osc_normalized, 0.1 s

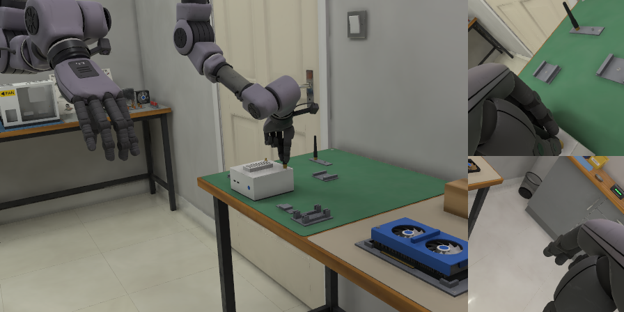R 401 -300 303, 0 0 -100, 100 0 0, 96, tips 15 -12 123, 26 105 124, 5 106 125, -16 106 122, -40 102 103. L 199 334 102, 1 1 -100, 77 -63 0, 4, tips 15 -37 124, 21 -55 125, 5 -57 125, -11 -40 64, -27 -38 58. Base. Camera 1097 -656 475, -72 64 -26, 68 73 -7

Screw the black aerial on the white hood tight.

[0.000, 0.000, 0.000, 0.000, 0.000, 0.000, -1.00, 0.000, 0.000, 0.000, 0.000, 0.000, 0.000, 0.000, 0.000, 0.000, 0.000, 0.000, 0.000, 0.000, 0.000, 0.000, 0.000, 0.000, 0.000, -0.001, 0.002, -0.341, 1.00, 0.000, 0.000, 0.000, 0.000, 0.000, 0.000, 0.000, 0.008, -0.001, 0.000, 0.000, -0.008, 0.000, 0.000, 0.000, 0.000, 0.000, 0.000]
